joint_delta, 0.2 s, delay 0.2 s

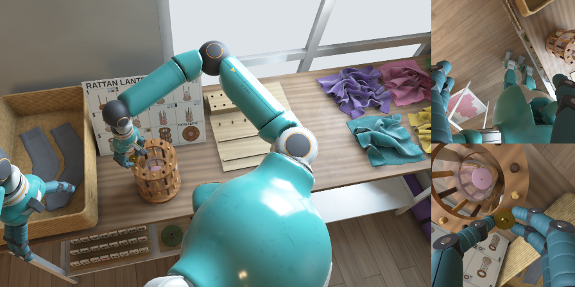R joints 112 39 -88 94 104 -79 -15, 448 -13 222, 0 -1 -100, -2 100 -1, 19, tips 0 -18 145, 12 19 147, -12 17 146. L joints 128 87 -69 107 -51 115 -15, 327 273 496, 0 -1 -100, 27 -96 1, 126, tips 0 75 145, 12 -74 147, -12 -74 147. Torso joints 471. Base. Camera -57 245 1162, 30 -42 -85, -78 -63 4

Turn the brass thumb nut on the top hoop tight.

R527502461502529528982485t500510496i500492498m500493498 B500500500
